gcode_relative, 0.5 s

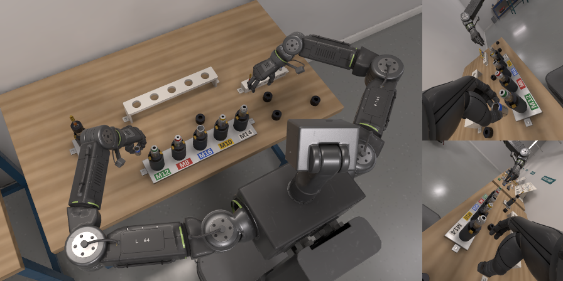R 496 -219 188, 0 0 -100, 10 99 0, 54, tips 12 5 104, 20 72 105, 5 73 105, -9 34 53, -18 33 49. L 461 281 209, 0 1 -100, -26 97 0, 13, tips 12 -25 104, 20 -50 105, 5 -51 105, -8 -36 47, -18 -35 42. Base. Camera -79 367 1284, 38 -26 -89, -48 -87 5

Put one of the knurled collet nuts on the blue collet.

T1 G91 G1 X21.1 Y-55.7 Z-47.2 A0.1 B0.1 C-4.2 S54.7
T1 M100 (ring) 0.0 0.0 1.3
T2 G91 G1 X1.9 Y-114.9 Z12.4 A0.1 B0.2 C-7.1 S0.3
